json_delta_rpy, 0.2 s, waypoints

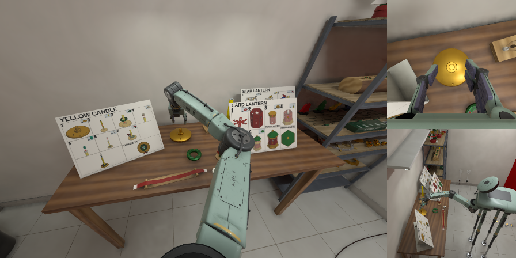R 929 88 911, 42 -1 -91, -2 -100 0, 60. Base. Camera 243 0 1344, 81 0 -59, 0 -100 0

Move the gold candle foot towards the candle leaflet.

{"arm": {"position": {"x": 1.5, "y": 0.0, "z": -9.5}, "grip": 0.27}}
